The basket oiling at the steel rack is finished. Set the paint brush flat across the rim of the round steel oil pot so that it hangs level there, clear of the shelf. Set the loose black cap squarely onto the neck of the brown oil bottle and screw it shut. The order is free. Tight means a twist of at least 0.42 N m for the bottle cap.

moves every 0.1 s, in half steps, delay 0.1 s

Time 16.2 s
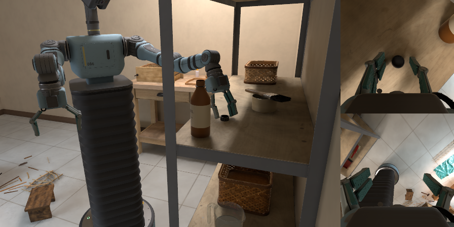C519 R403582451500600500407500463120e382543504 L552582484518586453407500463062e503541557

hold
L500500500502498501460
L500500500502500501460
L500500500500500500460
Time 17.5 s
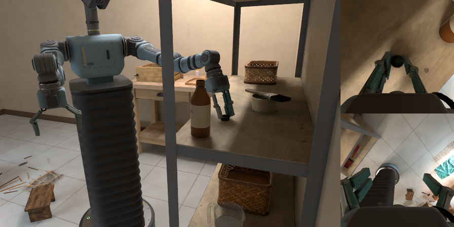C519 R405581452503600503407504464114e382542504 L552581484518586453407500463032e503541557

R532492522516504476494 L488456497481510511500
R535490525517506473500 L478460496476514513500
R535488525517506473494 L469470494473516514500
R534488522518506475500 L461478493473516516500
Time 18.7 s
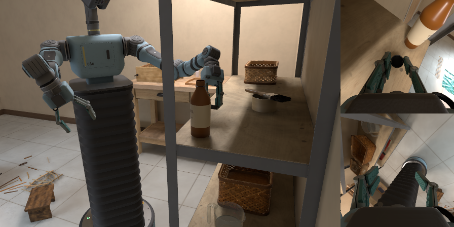C519 R419577461537590525412542477090e379540502 L540570482493569428405474484032e507551566

R521490517511502485489 L463496498484510510500
R528484524517504479500 L445492499477514516500
R533480529521504474494 L434490500474518519500
R534476531524504474500 L426488503470520521500
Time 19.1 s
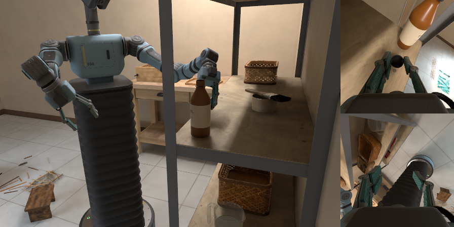C519 R422575464545584530416551482079e378541502 L533569481485561422406467492032e507557570

R531474532524504474495 L422488505470520521500
R529474532524504474500 L421486509470520521500
R531474532526504473494 L418484510470520521500
R529472532526504473500 L418484514470520521500
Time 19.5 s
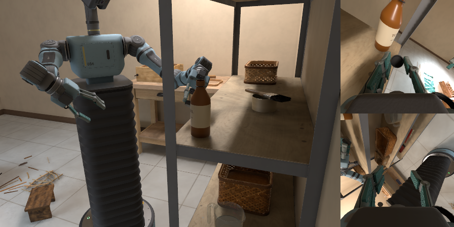C519 R430570471561568542427569495068e377545503 L517566482467540414412455513032e506567578

R528470531524502472494 L416482518469518523500
R528472529525502474500 L415480522469518523500
R528470529525502474500 L413480525469518523500
R526470530525502474500 L414478528470516521500
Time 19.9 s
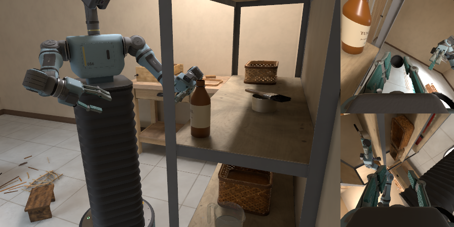C519 R436564477573546551442581510056e376549504 L499563486452514413422447534032e501576586

R528470529526502473500 L410476531469516523500
R527472528526502473500 L413474534469516523500
R527472528526502473500 L413474539469516523500
R526474525525504474500 L417474540472514522500
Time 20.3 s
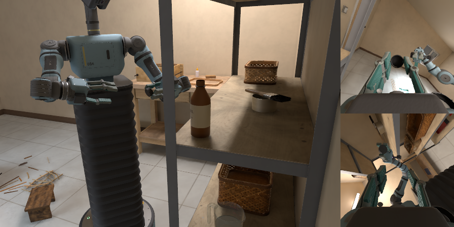C519 R442558484580521556458587527056e377556507 L480558492443487419436445553032e491585592

R524478524526504477500 L427476538475512521500
R519486520522502482500 L449482529482510516500
R514494513513502486500 L473490516489506508500
R506498505508502493500
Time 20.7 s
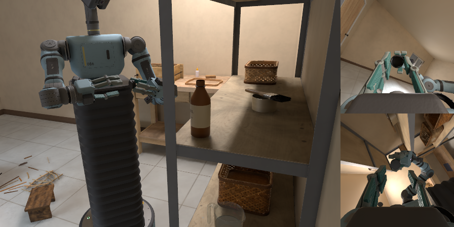C519 R448553489583497556474586544056e378564513 L464553500441464428449448568032e478592595

R504500502504500497500
L500500500
R500498500
hold
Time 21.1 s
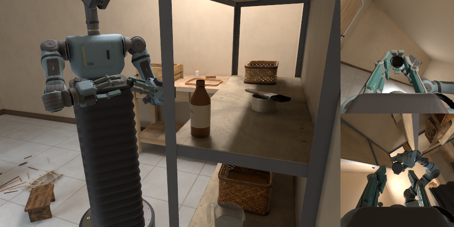C519 R448553489583493555476585546056e379564513 L464552500441463429450448569032e478592595

hold
L497498501
hold
hold
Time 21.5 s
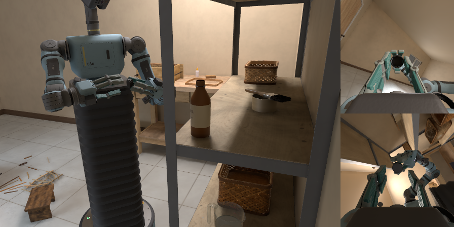C519 R448553489583493555476585546056e379564513 L464552500441463429450448569032e478593595

hold
R518498513
R535498525500500500494
R538498527
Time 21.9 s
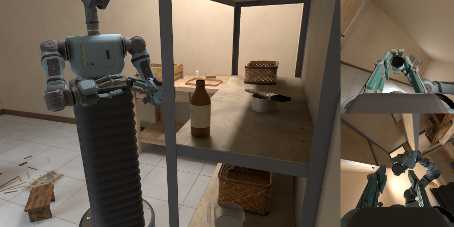C519 R452552492583493555476585546056e381565515 L463552500441463429450448569032e478593595

R534498522500500500490
R524498516
R512498508
R505500504
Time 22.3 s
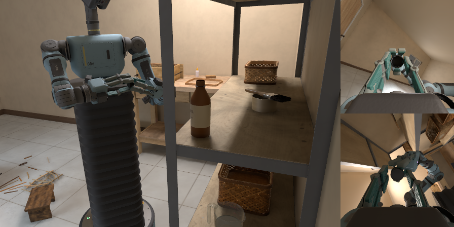C519 R457552495583493556476585546046e384566517 L464552500441463429450448569032e478593595

hold
hold
R500500500500500500460
R500500500500500500460
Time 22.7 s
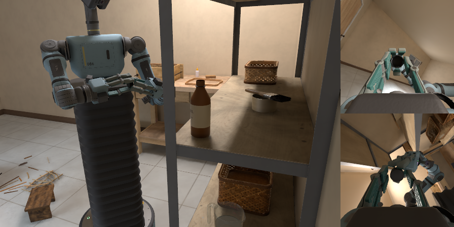C519 R458552496583493555476585546046e385566517 L463552500441463429450448569032e478593595

R500500500500500500460
R500500500500500500466
hold
hold
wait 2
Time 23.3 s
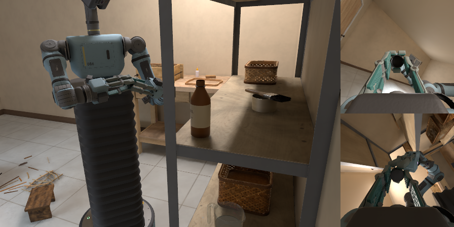C519 R458552496583493556476585546032e385566517 L464552500441463429450448569032e478593595

L499500502498502499524
hold
R498498499500500500500 L499500502500500500500
L500500500
hold
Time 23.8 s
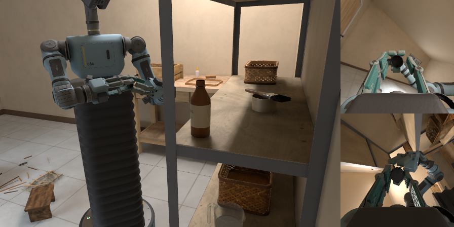C519 R458552496583493555476585546032e385566517 L464552501440463429450448569056e478593595

hold
L503502504500500500506
L508504511
R500504500496498503500 L518510513500498496507
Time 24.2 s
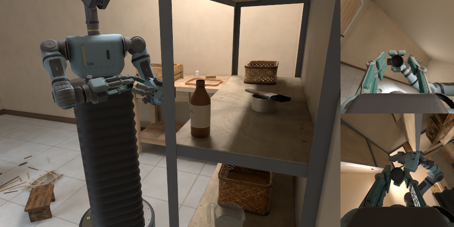C519 R458552495583493555476585546032e384566517 L464553501440463429450448569062e478592595

R498512495489498508500 L532516511499492488500
R494518488480496515500 L551520491499484479509
R492526485473496520500 L567518456502478477500
R491528482471494524500 L576516432504476478510
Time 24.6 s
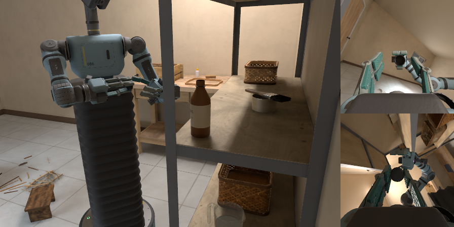C519 R457555494582506557469588536032e385562514 L473556501443469424439455565078e486589597

R490528480471494524500 L580514425505474480500
R489528477471494524500 L583510426505472480510
R488526479471494524500 L584508429508472479500
R487524481471494524500 L587506433509472480506
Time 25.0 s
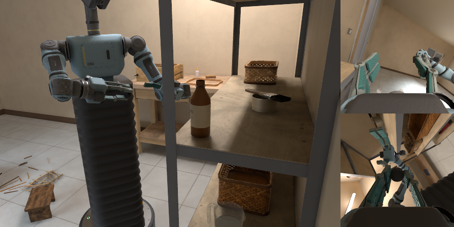C519 R454562489576532557452587516032e386554510 L490559485453479414422464552095e492583586

R487524481469492523500 L592504435510472478500
R486526478471492524500 L591502443510472478500
R486524478470492526500 L581502454511474481500
R485522480474494523500 L562502467512480484500
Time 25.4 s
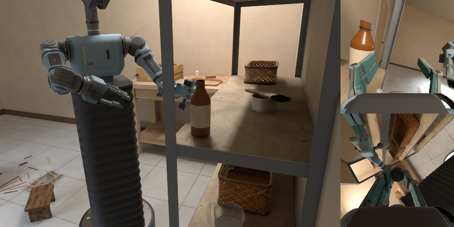C519 R452567486567553553439580497032e388548508 L507560473465489407411473537100e496576577

R490516484479496517500 L535502481509486491500
R492508489486496511500 L515502492504492495500
L504500497
hold
